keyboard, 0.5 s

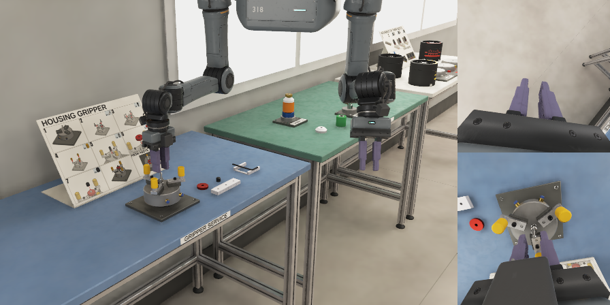R -219 594 1422, 0 100 -1, -65 -1 -76, 25. L 352 489 1160, -6 90 -43, -99 0 13, 22. Base. Camera 727, 0 36 93, 100 1 0

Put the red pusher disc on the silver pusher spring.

R> d2 r25 s1 z33
